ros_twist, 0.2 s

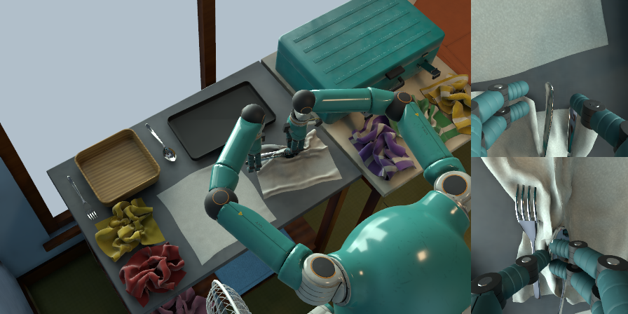R 557 -34 837, 0 8 -100, -97 26 2, 0, tips 0 -8 145, 12 8 146, -12 6 147. L 587 106 828, -4 2 -100, 95 -30 -4, 41, tips 0 30 145, 12 -29 146, -12 -28 147. Base. Camera -211 707 2466, 43 -29 -85, -53 -85 2

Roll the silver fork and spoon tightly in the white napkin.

right_twist: {linear: {x: 0.000, y: 0.000, z: 0.000}, angular: {x: 0.00, y: 0.00, z: 0.00}}
right_gripper: {position: 0.000}
right_thumb: {thumb_x: 0.000, thumb_y: 0.000, thumb_z: 0.000}
right_index: {index_x: 0.000, index_y: 0.000, index_z: 0.000}
right_middle: {middle_x: 0.000, middle_y: 0.000, middle_z: 0.000}
left_twist: {linear: {x: -0.002, y: -0.004, z: -0.002}, angular: {x: -0.01, y: -0.02, z: -0.02}}
left_gripper: {position: 0.039}
left_thumb: {thumb_x: 0.000, thumb_y: -0.024, thumb_z: -0.003}
left_index: {index_x: 0.000, index_y: 0.021, index_z: 0.000}
left_middle: {middle_x: 0.000, middle_y: 0.023, middle_z: -0.001}
cmd_vel: {linear: {x: 0.000, y: 0.000}, angular: {z: 0.00}}
